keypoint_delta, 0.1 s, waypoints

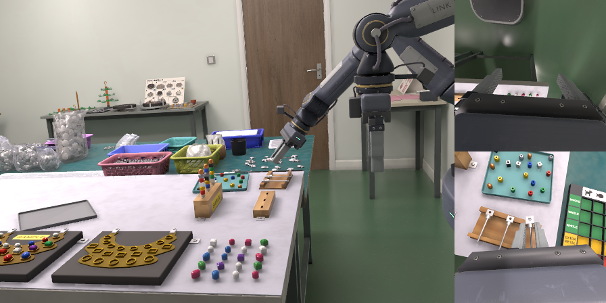R 132 374 1589, -63 77 6, -9 -15 98, 16. L 258 218 874, 0 100 0, -24 0 -97, 110. Base. Camera 1297, -2 21 98, 100 8 0

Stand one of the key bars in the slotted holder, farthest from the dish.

R500497501508505523492496478 L500500500
